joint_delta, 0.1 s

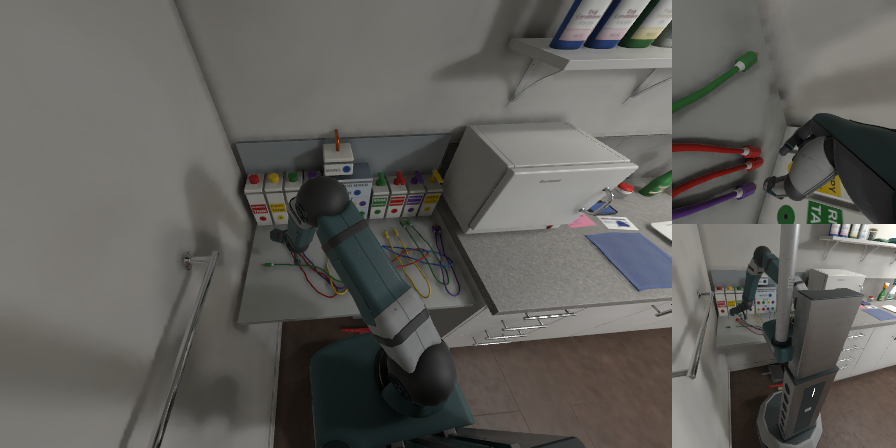R joints -27 53 105 -34 -56, 638 272 897, 65 -23 -72, 37 93 3, 23, tips 15 20 125, 15 74 126, 6 43 74. Torso joints 712. Base. Head -10 49. Camera 16 160 1661, 64 -11 -76, -17 -99 0

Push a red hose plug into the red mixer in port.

R498528497475496501t500500500i500500500m500500500 B500500500 E499500
